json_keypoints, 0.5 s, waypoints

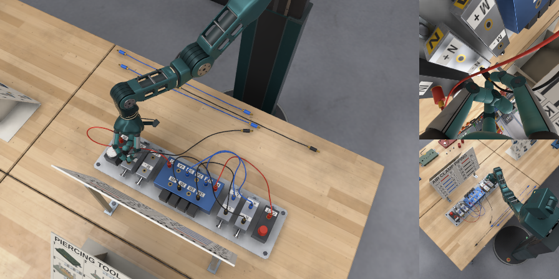R 654 -211 91, 65 21 -73, 70 22 68, 16, tips 0 29 104, 9 5 152, -9 5 152. Base. Camera 975 245 1233, -40 -19 -90, -46 89 2
{"arm": {"points": [575.7, -235.5, 178.8, 640.8, -214.6, 78.6, 666.3, -206.6, 103.4], "thumb": [0.0, 28.6, 103.6], "index": [9.4, 5.4, 152.4], "middle": [-8.8, 5.1, 152.0]}, "base": [0.0, 0.0, 0.000]}

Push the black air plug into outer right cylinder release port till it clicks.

{"arm": {"points": [575.7, -233.3, 168.7, 646.0, -210.6, 73.5, 661.0, -205.9, 88.1], "thumb": [0.0, 29.0, 104.2], "index": [-2.6, -1.0, 145.9], "middle": [3.3, -2.4, 144.9]}}
